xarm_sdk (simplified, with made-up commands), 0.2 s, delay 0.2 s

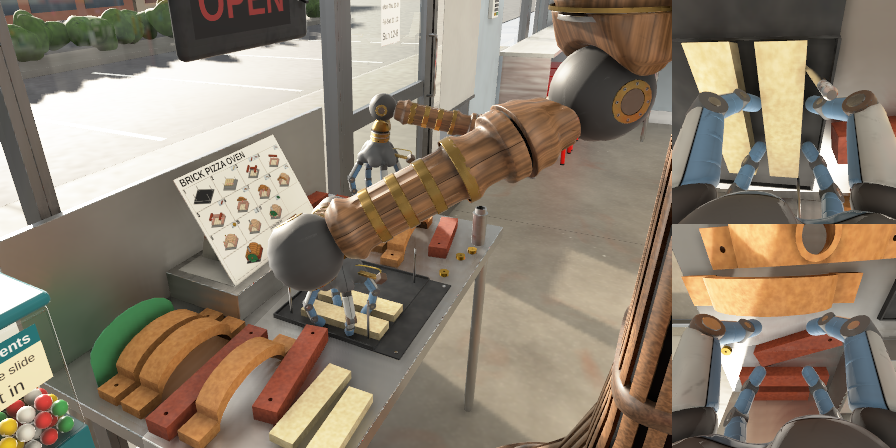R 751 -396 133, 10 0 -99, 70 71 7, 92, tips 0 -56 179, 56 0 179, 0 56 179, -56 0 179. L 579 109 27, 1 -8 -100, -71 70 -6, 89, tips 0 54 179, 55 0 179, 0 -54 178, -55 0 179. Base. Camera 20 1020 787, 48 -76 -43, -86 -51 -4
right.set_servo_cartesian([750.6, -396.4, 132.9, 175.7, 4.1, 135.4])
right.set_gripper_position(399)
right.move_thumb(0.0, -55.5, 178.9)
right.move_index(55.8, 0.0, 178.8)
right.move_middle(0.0, 55.8, 178.8)
right.move_ring(-55.8, 0.0, 178.8)
left.set_servo_cartesian([578.6, 109.3, 26.5, -176.3, -3.0, -135.1])
left.set_gripper_position(388)
left.move_thumb(0.0, 54.3, 178.6)
left.move_index(55.0, -0.1, 178.7)
left.move_middle(0.5, -54.5, 178.5)
left.move_ring(-54.9, 0.3, 178.6)
base.move(0.0, 0.0, 0.0)

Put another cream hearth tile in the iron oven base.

right.set_servo_cartesian([750.4, -396.0, 133.4, 175.8, 4.2, 135.4])
right.set_gripper_position(400)
right.move_thumb(0.0, -55.3, 178.8)
right.move_index(55.9, 0.0, 179.0)
right.move_middle(0.0, 55.9, 179.1)
right.move_ring(-55.9, 0.0, 179.1)
left.set_servo_cartesian([578.1, 112.0, 34.8, -170.2, -9.6, -135.3])
left.set_gripper_position(403)
left.move_thumb(0.0, 56.2, 179.2)
left.move_index(56.1, 0.4, 178.7)
left.move_middle(-0.3, -55.3, 178.5)
left.move_ring(-55.2, -0.1, 178.8)
base.move(0.1, 0.1, 0.0)
